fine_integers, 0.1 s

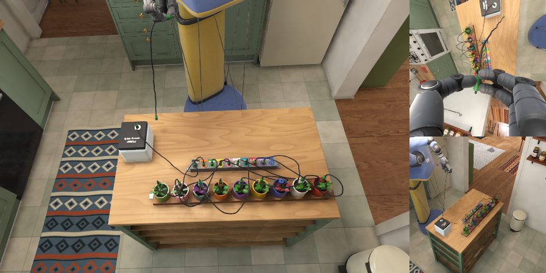R 547 -499 1572, 39 -3 -92, -66 68 -31, 3, tips 0 -14 158, 15 10 160, -15 13 160. Base. Camera 1198 -736 2071, -45 23 -87, 52 85 -4
54736,-49914,157179,-10955,25428,-2616,267,0,-1359,15815,1517,1049,15959,-1517,1268,15989,0,0,0

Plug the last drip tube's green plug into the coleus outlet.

54465,-48912,153905,-11928,26543,-4008,0,0,831,14213,1517,-744,14850,-1517,-730,14789,-3,3,-1
